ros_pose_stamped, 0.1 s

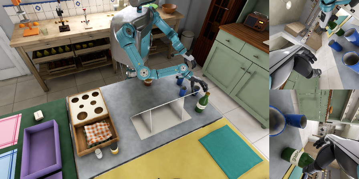R 670 -232 145, 55 -57 -61, 72 69 0, 80, tips 15 -1 124, 21 94 126, 4 94 125. L 548 29 155, 37 5 -93, -88 35 -33, 32, tips 15 -23 124, 21 -71 126, 4 -70 125. Base. Camera 545 -1095 928, -29 62 -73, 90 44 2
right_pose: {position: {x: 0.6702, y: -0.2318, z: 0.1454}, orientation: {x: 0.352, y: 0.827, z: -0.171, w: 0.404}}
right_gripper: {position: 0.0803}
right_thumb: {thumb_x: 0.0150, thumb_y: -0.0010, thumb_z: 0.1241}
right_index: {index_x: 0.0209, index_y: 0.0943, index_z: 0.1255}
right_middle: {middle_x: 0.0037, middle_y: 0.0943, middle_z: 0.1251}
left_pose: {position: {x: 0.5478, y: 0.0287, z: 0.1551}, orientation: {x: -0.565, y: 0.803, z: -0.089, w: 0.169}}
left_gripper: {position: 0.0321}
left_thumb: {thumb_x: 0.0148, thumb_y: -0.0233, thumb_z: 0.1244}
left_index: {index_x: 0.0208, index_y: -0.0706, index_z: 0.1255}
left_middle: {middle_x: 0.0039, middle_y: -0.0701, middle_z: 0.1251}
base: {forward: 0.0000, left: 0.0000, turn_left: 0.000}

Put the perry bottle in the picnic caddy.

right_pose: {position: {x: 0.6720, y: -0.2355, z: 0.1384}, orientation: {x: 0.352, y: 0.827, z: -0.171, w: 0.404}}
right_gripper: {position: 0.0746}
right_thumb: {thumb_x: 0.0150, thumb_y: 0.0040, thumb_z: 0.1242}
right_index: {index_x: 0.0209, index_y: 0.0903, index_z: 0.1255}
right_middle: {middle_x: 0.0037, middle_y: 0.0903, middle_z: 0.1251}
left_gripper: {position: 0.0319}
left_thumb: {thumb_x: 0.0149, thumb_y: -0.0231, thumb_z: 0.1244}
left_middle: {middle_x: 0.0040, middle_y: -0.0702, middle_z: 0.1251}
base: {forward: -0.0001, left: -0.0001, turn_left: 0.000}
